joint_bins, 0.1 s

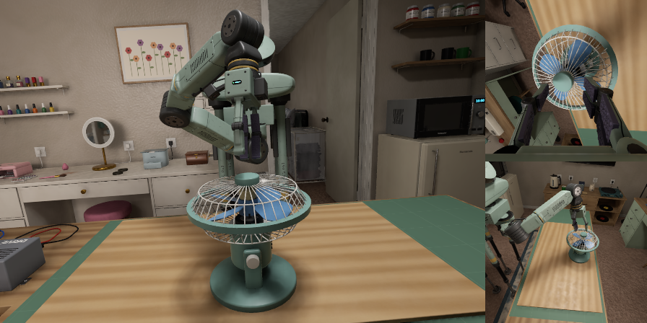R joints 49 118 -67 88 -76 100 150, 767 14 284, 31 -2 -95, -92 23 -31, 61. Torso joints 574. Base. Camera 1278 48 366, -98 -8 -21, -7 100 -6

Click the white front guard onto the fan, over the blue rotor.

136 125 136 143 120 123 129 129 127 128 128 128
